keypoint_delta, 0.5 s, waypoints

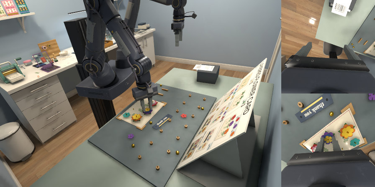R -29 481 625, 0 100 0, -93 0 -36, 26. L 211 294 1045, 0 100 0, -36 0 -93, 110. Base. Camera 522, -7 53 84, 99 13 0

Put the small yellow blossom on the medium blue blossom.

R500501500511500504488500495 L500500500500500500500500500 B500500500
